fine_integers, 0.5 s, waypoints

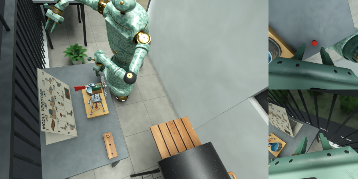R 599 -233 318, 69 18 -70, 25 -97 0, 43. L 417 105 45, 0 0 -100, -95 -32 0, 51. Base. Camera 929 761 1144, -49 -27 -83, -71 68 20
59865,-23341,31800,-27842,-3525,-11748,4344,41704,10498,4539,-25513,18285,-33,5071,0,0,0

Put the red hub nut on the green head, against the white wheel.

59861,-23347,31804,-27843,-3526,-11752,4344,41632,9798,1805,-25498,18282,108,5071,3,5,1
